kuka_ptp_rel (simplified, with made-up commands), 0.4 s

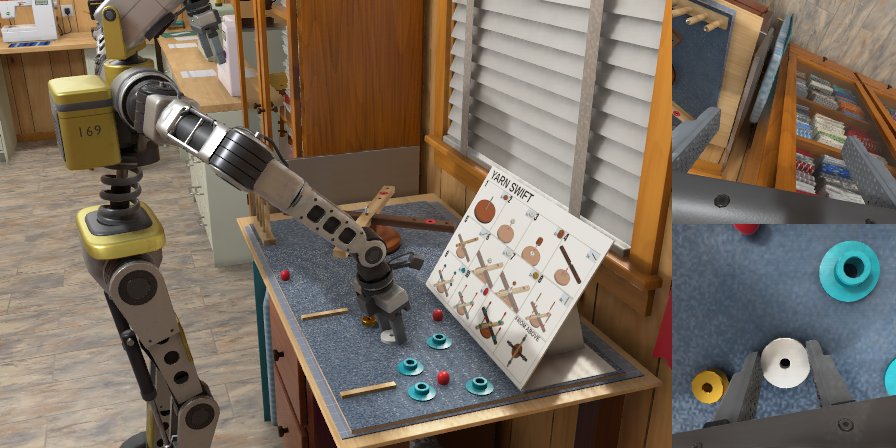R joints 77 80 -120 81 -80 31 -12, 389 -524 22, 29 4 -96, 14 -99 0, 40. L joints 144 81 -103 122 -71 108 -136, 324 340 437, 26 0 -97, 0 100 0, 110. Torso joints 476. Base. Camera -227 -1614 778, 38 84 -39, 90 -43 -2

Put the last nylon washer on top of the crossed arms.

R: PTP_REL {A1 5.41, A2 3.75, A3 2.72, A4 8.52, A5 -9.67, A6 7.54, A7 9.37}
R: GRIP(0.2)
L: PTP_REL {A1 -0.04, A2 0.00, A3 -0.04, A4 -0.06, A5 -0.05, A6 -0.04, A7 -0.06}
